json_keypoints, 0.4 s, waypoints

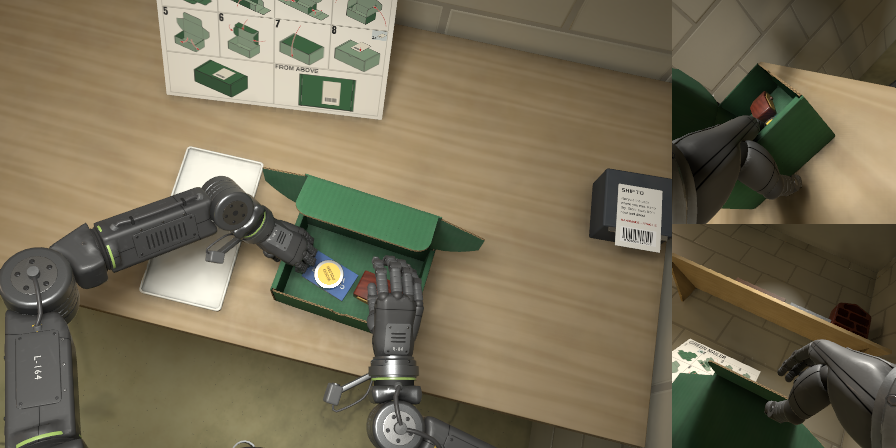R 511 1 1099, 70 49 -52, 58 5 82, 35, tips 12 15 104, 18 63 106, 3 63 105, -11 64 102, -23 66 91. L 535 166 846, 1 0 -100, -6 100 0, 29, tips 12 -18 104, 18 -60 105, 3 -60 105, -10 -61 102, -23 -62 92. Base. Camera 270 -46 2043, 29 13 -95, 42 -91 0
{"right": {"points": [427.3, -56.8, 1161.6, 495.4, 0.0, 1076.2, 527.2, 2.8, 1121.2], "thumb": [12.3, 15.4, 104.5], "index": [17.8, 62.9, 105.7], "middle": [3.2, 63.4, 105.4], "ring": [-11.0, 63.6, 102.4], "little": [-23.1, 65.6, 91.4]}, "left": {"points": [534.6, 165.6, 966.1, 534.0, 190.4, 846.1, 536.9, 141.1, 846.1], "thumb": [12.4, -18.2, 104.3], "index": [17.5, -60.2, 105.4], "middle": [3.0, -60.2, 105.3], "ring": [-10.4, -60.9, 102.0], "little": [-23.1, -62.5, 91.7]}, "base": [0.0, 0.0, 0.000]}

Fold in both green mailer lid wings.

{"right": {"points": [473.2, -116.1, 1174.1, 526.3, -57.5, 1080.6, 560.9, -55.1, 1114.3], "thumb": [12.8, 19.9, 104.0], "index": [17.8, 58.9, 105.2], "middle": [3.2, 61.4, 104.9], "ring": [-11.0, 60.6, 102.4], "little": [-23.1, 61.6, 91.4]}, "left": {"points": [519.6, 182.1, 1062.8, 518.6, 205.7, 942.8, 521.4, 157.9, 942.9], "thumb": [12.4, -18.9, 104.4], "index": [17.5, -59.2, 105.4], "middle": [3.0, -59.3, 105.7], "ring": [-10.4, -59.9, 102.0], "little": [-22.6, -61.8, 91.8]}, "base": [-0.1, 0.0, 0.000]}
